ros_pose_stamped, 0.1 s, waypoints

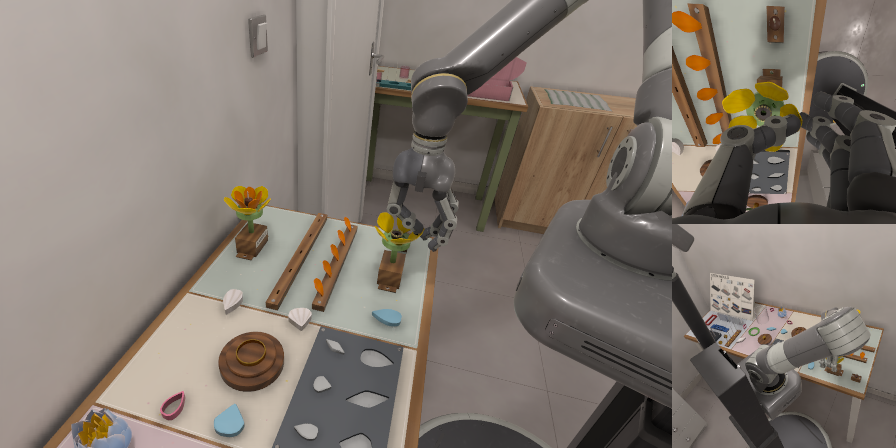R 397 -46 142, 0 0 -100, -94 -35 0, 0, tips 0 9 164, 30 46 178, 0 26 177, -30 46 178. Camera 138 591 602, 48 -67 -57, -80 -60 5
pose: {position: {x: 0.3971, y: -0.0465, z: 0.1422}, orientation: {x: 0.823, y: -0.569, z: 0.000, w: 0.002}}
gripper: {position: 0.0000}
thumb: {thumb_x: 0.0000, thumb_y: 0.0090, thumb_z: 0.1644}
index: {index_x: 0.0303, index_y: 0.0464, index_z: 0.1780}
middle: {middle_x: 0.0000, middle_y: 0.0262, middle_z: 0.1772}
ring: {ring_x: -0.0303, ring_y: 0.0464, ring_z: 0.1782}

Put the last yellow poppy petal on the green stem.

pose: {position: {x: 0.3977, y: -0.0460, z: 0.1411}, orientation: {x: 0.821, y: -0.570, z: 0.002, w: -0.001}}
thumb: {thumb_x: 0.0000, thumb_y: 0.0115, thumb_z: 0.1629}
index: {index_x: 0.0303, index_y: 0.0472, index_z: 0.1785}
middle: {middle_x: 0.0000, middle_y: 0.0162, middle_z: 0.1746}
ring: {ring_x: -0.0303, ring_y: 0.0481, ring_z: 0.1787}
